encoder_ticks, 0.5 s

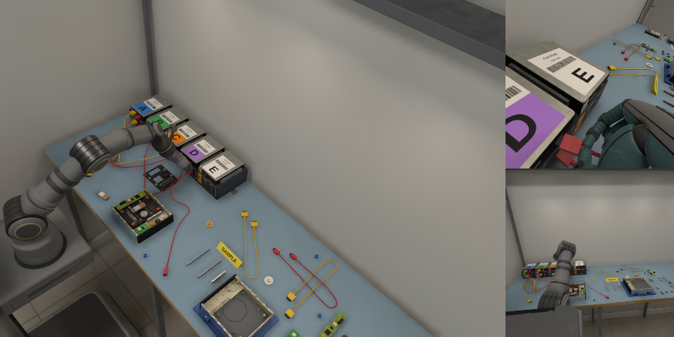R joints 17 48 35 82 109 -58 -37, 622 -7 77, 39 17 -91, 7 -98 -16, 0, tips 15 30 90, 17 41 92, 6 38 53. Torso joints 564. Base. Camera -29 -872 1203, 54 44 -72, 71 -70 10
2237,2590,2451,2986,3289,1383,1623,0,15,30,90,17,41,92,6,38,53,564,0,0,2048

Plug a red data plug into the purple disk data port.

2372,2596,2543,3000,3417,1491,1529,0,15,36,88,17,34,87,6,38,53,564,0,0,2048
